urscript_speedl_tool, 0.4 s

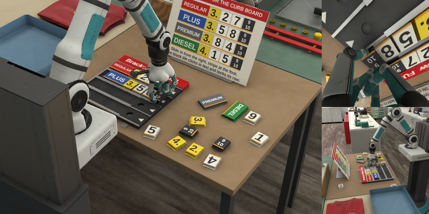R 0 1237 1603, 4 100 6, 61 -7 79, 49, tips 0 -40 149, -20 7 93, 17 24 148, -16 23 147, 13 4 121. Base. Camera 1280, 0 63 78, 100 0 0

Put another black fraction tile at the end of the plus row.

speedl(in_tool([0.071, -0.001, 0.000, 0.00, 0.00, 0.00]), a=5)
rq_move(201)
set_thumb([0.000, 0.000, 0.000])
set_index([0.000, 0.000, 0.000])
set_middle([0.000, 0.000, 0.000])
set_ring([0.000, 0.000, 0.000])
set_little([0.000, 0.000, 0.000])
set_base([0.000, 0.000, 0.000])
